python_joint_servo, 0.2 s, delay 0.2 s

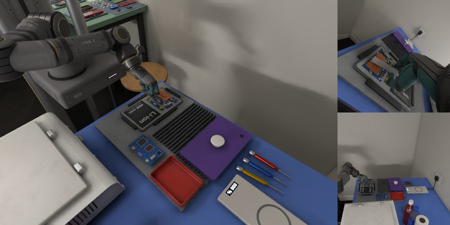R joints 54 81 84 146 -131 85 100, 390 122 35, 9 -1 -100, 99 -5 9, 0, tips 15 29 90, 16 46 91, 6 37 54. Torso joints 471. Base. Camera 807 -229 501, -48 51 -71, 75 67 -3
arm.servo_j([0.945, 1.407, 1.471, 2.542, -2.295, 1.481, 1.747])
arm.gripper.move(0.000)
arm.move_thumb(0.015, 0.029, 0.090)
arm.move_index(0.016, 0.046, 0.091)
arm.move_middle(0.006, 0.037, 0.054)
torso.move(0.471)
base.move(0.000, 0.000, 0.000)

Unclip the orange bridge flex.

arm.servo_j([1.219, 1.401, 1.441, 2.529, -2.332, 1.273, 1.551])
arm.move_thumb(0.015, 0.032, 0.088)
arm.move_index(0.017, 0.043, 0.090)
base.move(0.000, 0.000, -0.001)
